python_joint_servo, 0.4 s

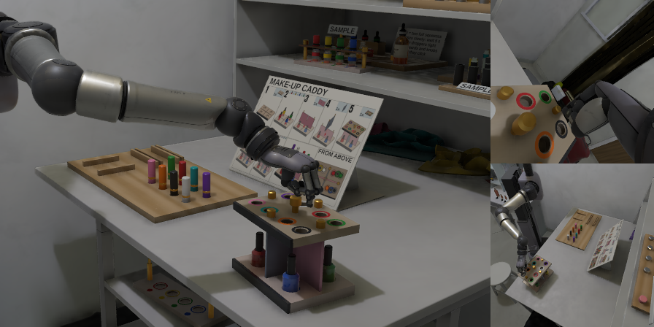R joints 97 131 74 87 -148 -50 78, 116 -755 942, 4 -32 -95, -7 -95 31, 0, tips 18 37 68, 15 35 103, 5 36 62, -9 33 56. Torso joints 792. Base. Camera -838 -1145 1327, 84 46 -30, 48 -88 2
arm.servo_j([1.691, 2.278, 1.291, 1.520, -2.580, -0.869, 1.365])
arm.gripper.move(0.000)
arm.move_thumb(0.018, 0.037, 0.068)
arm.move_index(0.015, 0.035, 0.103)
arm.move_middle(0.005, 0.036, 0.062)
arm.move_ring(-0.009, 0.033, 0.056)
torso.move(0.792)
base.move(0.000, 0.000, 0.000)

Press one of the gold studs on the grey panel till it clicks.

arm.servo_j([1.634, 2.454, 1.286, 1.892, -2.687, -1.019, 1.522])
arm.move_thumb(0.018, 0.037, 0.067)
arm.move_index(0.014, 0.040, 0.105)
